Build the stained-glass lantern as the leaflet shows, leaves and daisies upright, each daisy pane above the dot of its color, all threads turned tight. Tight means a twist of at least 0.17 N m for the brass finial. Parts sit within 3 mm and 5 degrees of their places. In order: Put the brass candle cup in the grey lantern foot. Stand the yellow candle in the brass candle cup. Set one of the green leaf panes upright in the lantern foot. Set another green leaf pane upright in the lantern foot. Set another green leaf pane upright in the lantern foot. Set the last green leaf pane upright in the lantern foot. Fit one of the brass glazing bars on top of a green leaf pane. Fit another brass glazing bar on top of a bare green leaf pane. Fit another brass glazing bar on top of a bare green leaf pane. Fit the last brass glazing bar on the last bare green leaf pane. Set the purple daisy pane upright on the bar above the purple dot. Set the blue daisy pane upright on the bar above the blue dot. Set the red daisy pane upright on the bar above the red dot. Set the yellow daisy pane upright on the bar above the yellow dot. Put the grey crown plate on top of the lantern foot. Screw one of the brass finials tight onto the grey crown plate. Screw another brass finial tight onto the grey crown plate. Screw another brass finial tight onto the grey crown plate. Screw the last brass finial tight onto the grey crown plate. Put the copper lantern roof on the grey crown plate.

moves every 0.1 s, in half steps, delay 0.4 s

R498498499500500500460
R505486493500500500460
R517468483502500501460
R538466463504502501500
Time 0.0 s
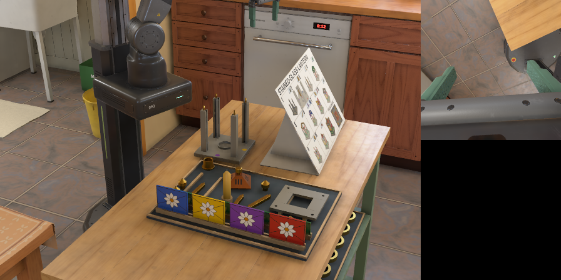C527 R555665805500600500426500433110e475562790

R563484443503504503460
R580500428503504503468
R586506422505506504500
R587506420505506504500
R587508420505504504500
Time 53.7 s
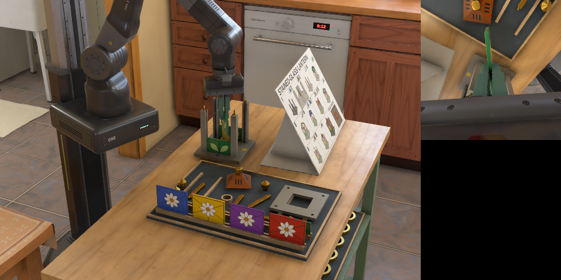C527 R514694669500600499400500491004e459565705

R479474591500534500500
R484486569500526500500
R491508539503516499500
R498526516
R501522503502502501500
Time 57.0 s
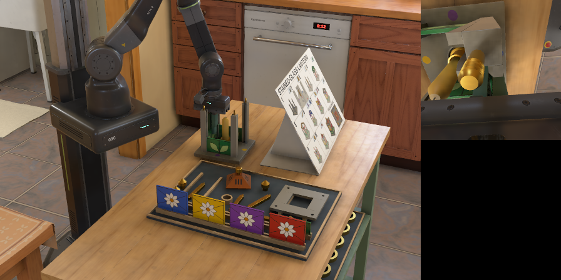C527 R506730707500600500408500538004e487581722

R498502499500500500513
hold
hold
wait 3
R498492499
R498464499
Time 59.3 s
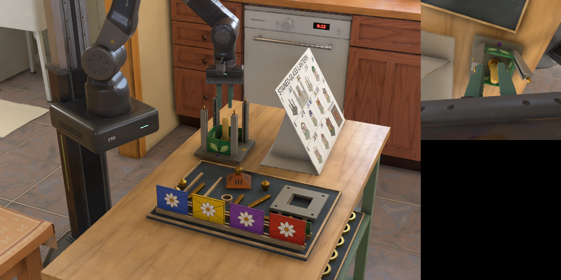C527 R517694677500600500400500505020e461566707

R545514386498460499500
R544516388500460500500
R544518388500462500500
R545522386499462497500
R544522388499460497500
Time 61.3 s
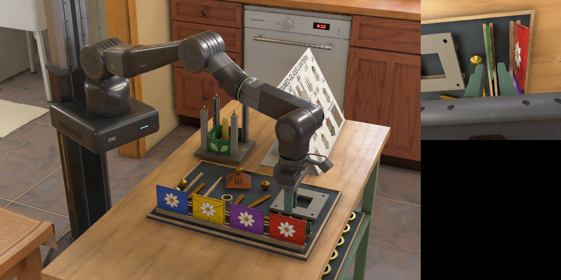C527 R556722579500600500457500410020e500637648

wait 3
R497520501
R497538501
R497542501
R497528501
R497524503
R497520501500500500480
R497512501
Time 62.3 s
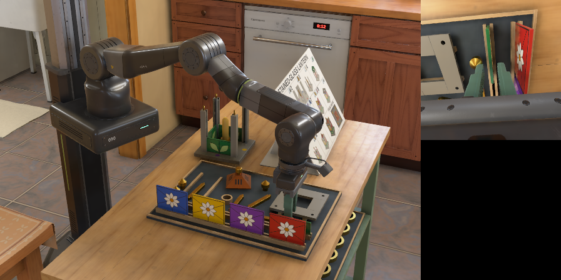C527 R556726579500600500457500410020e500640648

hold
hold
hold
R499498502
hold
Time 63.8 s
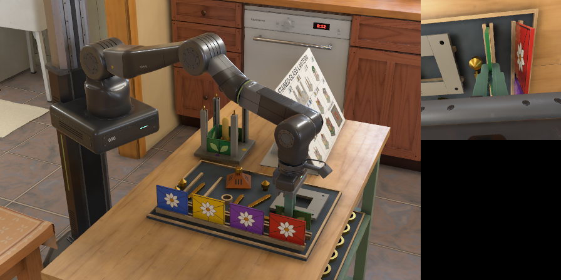C527 R556724579500600500457500410004e500638648

R472458616500542500500
R470464621500546500500
R469468623502546501500
R469468623502544501500
R469466623502544501500
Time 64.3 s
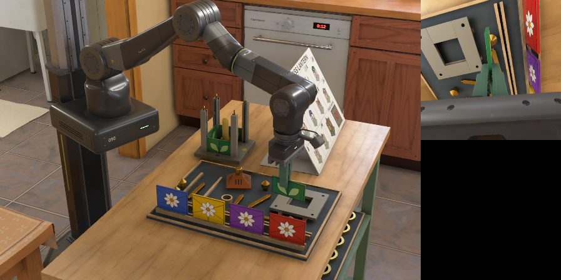C527 R552708596500600500438500422004e494608662

R471466624500546500500
R471466622500546500500
R470466621502544501500
R470466621502544501500
R470468621502546501500
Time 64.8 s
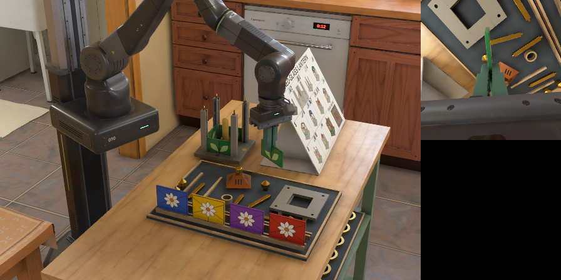C527 R545700626500600500413500451004e487590678

R469468623500546500500
R470466621500546500500
R470466621502546501500
R471468618502544501500
R474474599500538500500
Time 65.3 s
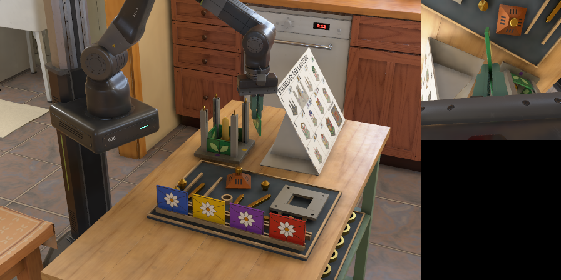C527 R538692659500600500400500491004e476575697

R481486576500530500500
R489508545503518499500
R495528519
R497524503
hold
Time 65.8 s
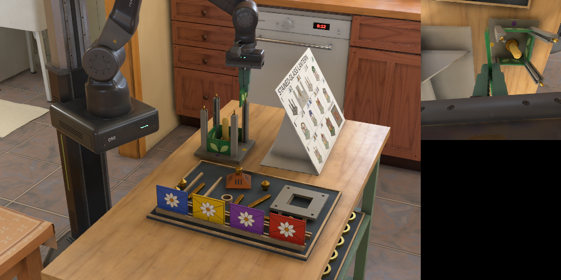C527 R531684690500600499405500531004e463566712

R498498499
hold
hold
hold
hold
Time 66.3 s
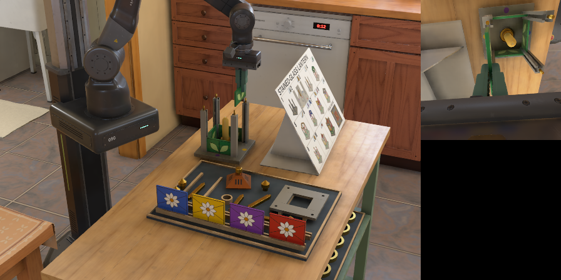C527 R530687697500600500407500538004e463566714

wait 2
R498512499497502501500
R498526499
R498532499
R498528499
R498528499
R498532499
R498548499
R498564499
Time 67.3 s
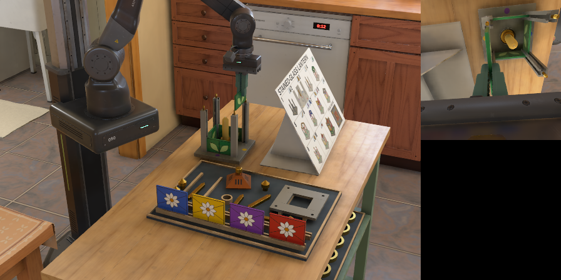C527 R530693697499600499408500539004e468568715

R498572499
R498574499
R498572499
R498572499
R498566499
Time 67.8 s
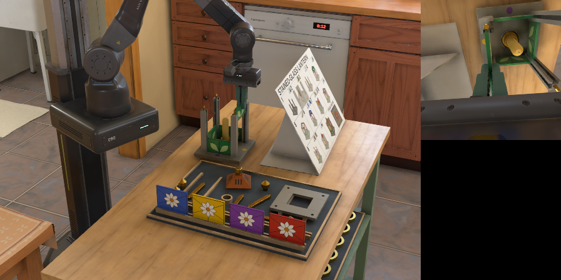C527 R530704697499600499408500539004e476573714

R498558499
R498542499
R498526499
R498510499
hold
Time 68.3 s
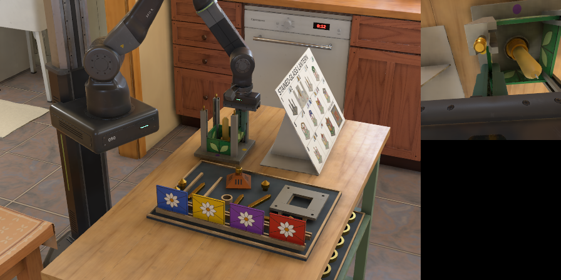C527 R530724697499600499408500539004e490583714

hold
R498500499500500500513
hold
hold
hold
hold
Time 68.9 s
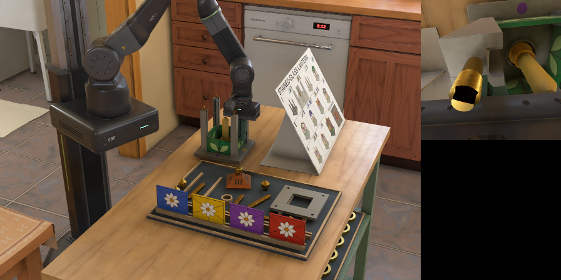C527 R530730697500600499408500539004e495588714

R496498500
R497482501
R497452501
R498422499
R496402499
R496394499
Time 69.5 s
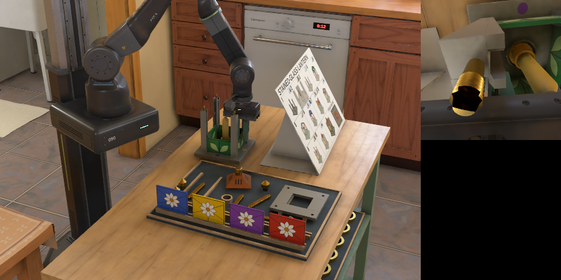C527 R530731696500600499408500539017e495588714

R497392497
R491400486500500500507
R481414467
R468446440500502500500
R457486419500504500500
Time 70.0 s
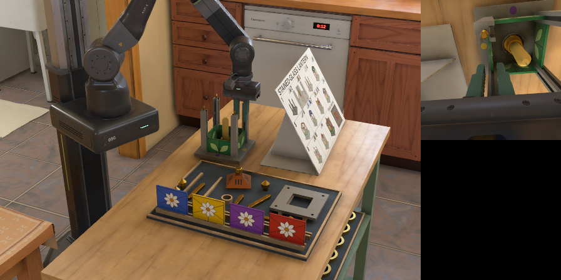C527 R530710696500600499408500539017e480575714

R449520405499506502500
R448540402
R449550405500504500500
R449552405500504500500
R447552404500504500500
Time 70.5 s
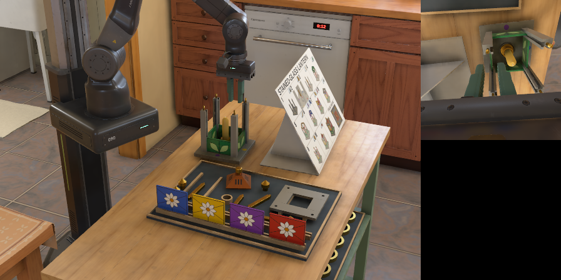C527 R523693685500600500408500540024e464567709

R447550404498504499500
R449550405498504499500
R449552405500504500500
R454560413500504500500
R461572429498504499500
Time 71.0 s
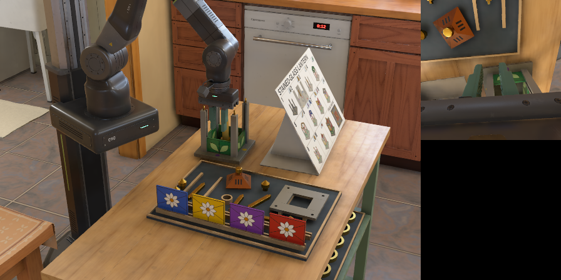C527 R510705659500600500410499543024e469571694

R473574453
R487566478
R496544494
R497520501
hold
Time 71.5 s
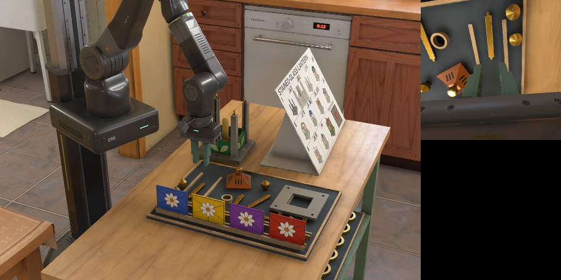C527 R497721635500600501412500547024e474582673

R499498502
hold
hold
R499516502
R499534502
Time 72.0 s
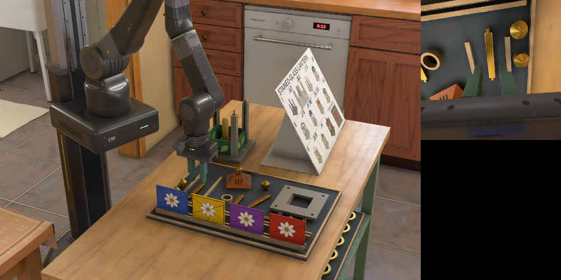C527 R495732632500600500412500547024e479589667

R499538502
R499530502500500500476
R499516502
hold
hold
hold
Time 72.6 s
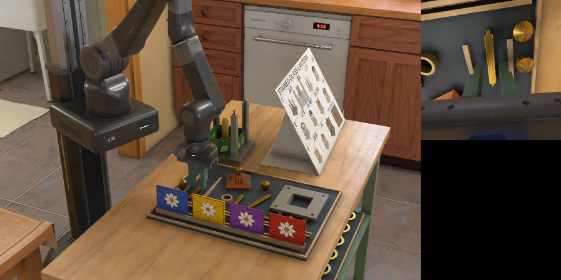C527 R496737632500600500412500547024e482593664

hold
R499494502
R499470508
R502444522
R507436552500498500500
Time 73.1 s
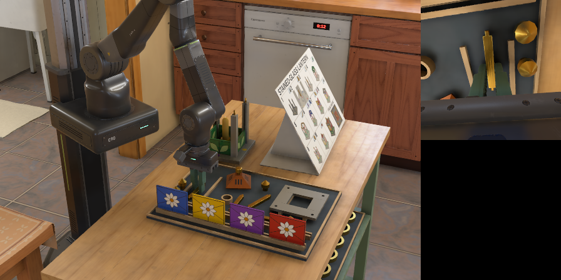C527 R496740632500600500412500547011e483595664

R513438582
R517440599500496500500
R517438604500496500500
R519438606500496500500
R521438605502496501500
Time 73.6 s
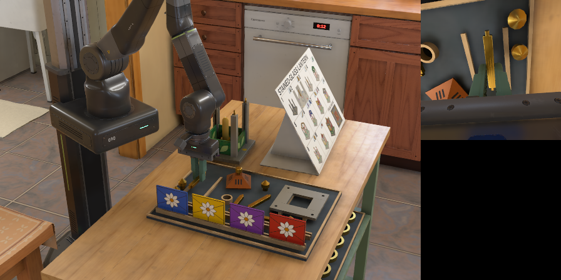C527 R496730638500600500412500547011e479587671

R529438602502496501500
R537438598503496499500
R550438593501496498500
R561436584500496500500
R575438572502496501500
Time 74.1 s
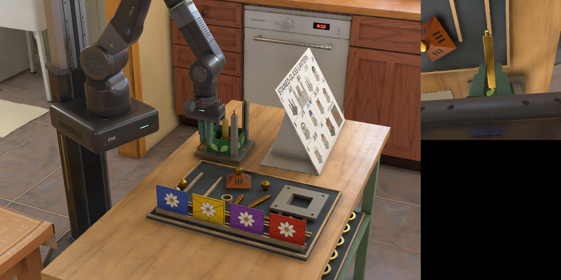C527 R502714665500600499410500544011e472573695

R581444562503496499500
R573458548
R555474535500498500500
R531502519500498500500
R512524507
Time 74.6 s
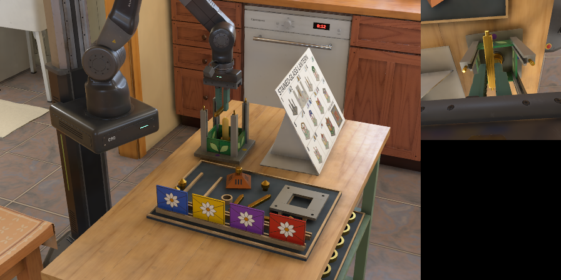C527 R517698689500600499408500540011e464566711

R502522501
hold
hold
hold
hold
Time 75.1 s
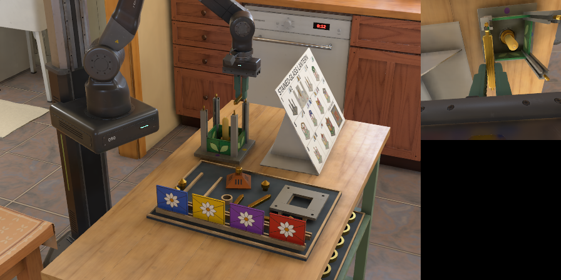C527 R530695697500600500408500539011e469569714

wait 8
R496514499
R496528499
R499530497
R498526499
R498534499
R498546499
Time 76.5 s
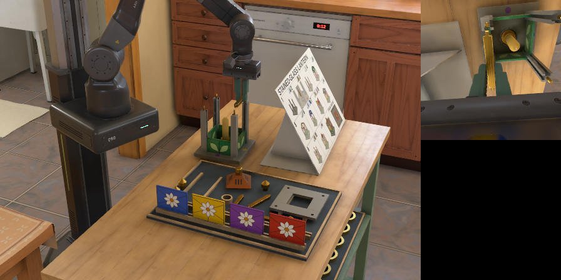C527 R530697697500600500408500539011e470569714

R498560499
R498570499
R498570499
R498562499
R498544499
